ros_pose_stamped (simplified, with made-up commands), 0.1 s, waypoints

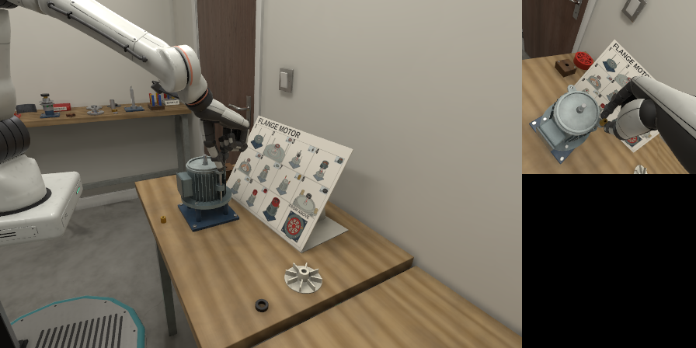R 612 -118 197, 1 1 -100, 87 50 1, 0, tips 11 55 177, 31 77 179, 9 63 99, -14 58 88, -31 58 79. Base. Camera 458 -889 512, 30 86 -41, 95 -32 3
pose: {position: {x: 0.6118, y: -0.1179, z: 0.1965}, orientation: {x: 0.499, y: 0.866, z: 0.006, w: 0.000}}
gripper: {position: 0.0000}
thumb: {thumb_x: 0.0105, thumb_y: 0.0547, thumb_z: 0.1765}
index: {index_x: 0.0315, index_y: 0.0773, index_z: 0.1789}
middle: {middle_x: 0.0089, middle_y: 0.0634, middle_z: 0.0993}
ring: {ring_x: -0.0137, ring_y: 0.0580, ring_z: 0.0884}
little: {little_x: -0.0305, little_y: 0.0580, little_z: 0.0792}
base: {forward: 0.0000, left: 0.0000, turn_left: 0.000}

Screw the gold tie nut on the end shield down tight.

pose: {position: {x: 0.6108, y: -0.1181, z: 0.1963}, orientation: {x: 0.499, y: 0.866, z: 0.001, w: 0.004}}
gripper: {position: 0.0005}
thumb: {thumb_x: 0.0215, thumb_y: 0.0605, thumb_z: 0.1749}
index: {index_x: 0.0288, index_y: 0.0688, index_z: 0.1753}
middle: {middle_x: 0.0089, middle_y: 0.0633, middle_z: 0.0989}
ring: {ring_x: -0.0137, ring_y: 0.0580, ring_z: 0.0882}
little: {little_x: -0.0300, little_y: 0.0581, little_z: 0.0788}
base: {forward: -0.0001, left: 0.0002, turn_left: 0.000}
